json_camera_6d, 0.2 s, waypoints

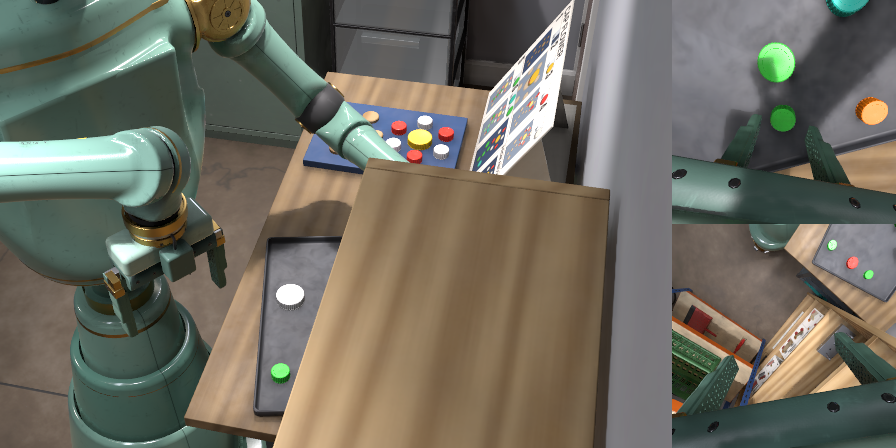R -190 89 1163, 3 71 70, 80 -44 42, 110. L 151 115 1737, 2 72 70, 54 -59 60, 51. Base. Camera 1348, -3 -72 -70
{"right": {"position": [-0.190, 0.089, 1.163], "rotation": [-0.605, -0.543, 0.582, 0.795, -0.441, 0.415], "gripper": 0.110}, "left": {"position": [0.151, 0.115, 1.737], "rotation": [-0.844, -0.364, 0.394, 0.536, -0.593, 0.600], "gripper": 0.051}, "base": [0.000, 0.000, 0.000]}

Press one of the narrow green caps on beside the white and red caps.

{"right": {"position": [-0.190, 0.089, 1.163], "rotation": [-0.605, -0.543, 0.582, 0.795, -0.441, 0.416], "gripper": 0.110}, "left": {"position": [0.150, 0.127, 1.749], "rotation": [-0.844, -0.363, 0.396, 0.537, -0.593, 0.600], "gripper": 0.051}, "base": [0.000, 0.000, 0.000]}
